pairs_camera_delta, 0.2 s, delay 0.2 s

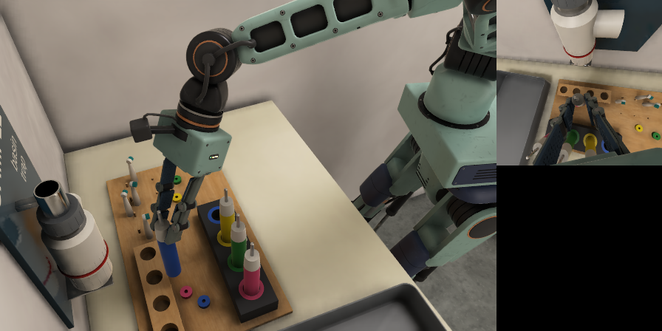R -130 94 644, -31 85 41, -72 -50 49, 26. Base. Camera 721, 0 -70 -71

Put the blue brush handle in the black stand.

position x=+14 y=-20 z=+14 rotation rx=+0.2 ry=+12.6 rz=+12.8 grip=-10
